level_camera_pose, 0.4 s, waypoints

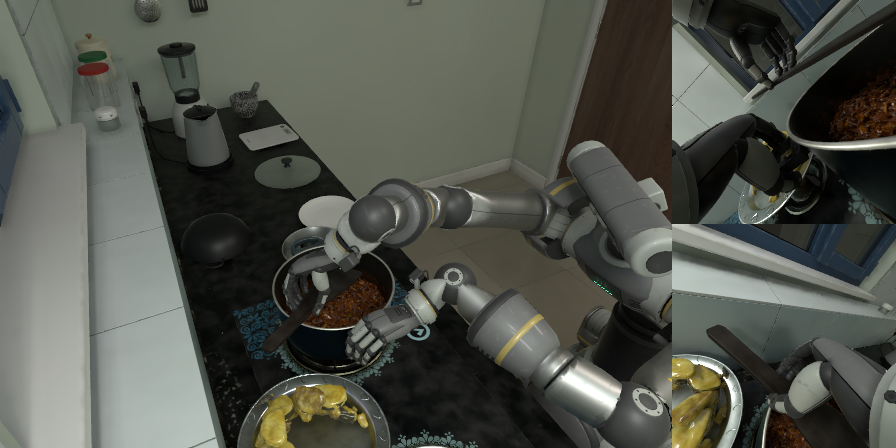R -71 586 562, -11 95 -29, -93 0 36, 25, tips 13 20 104, 18 57 105, 3 59 105, -11 60 103, -24 55 92. L 28 677 539, -44 88 -18, 81 47 34, 35, tips 13 -18 104, 17 -65 105, 3 -65 105, -10 -59 102, -23 -61 92. Camera 877, -2 59 81, 100 3 0
R482647390489595471407500536025t500500500i500500500m500500500r500500500l500500500 L507669385456588482581547534035t500500500i500500500m500500500r500500500l500500500

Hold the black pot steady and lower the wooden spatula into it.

R482647391489595471407500536010t499521493i500489497m501493497r500495499 L507669385457588482582547534019t501487497i500512498m500508498
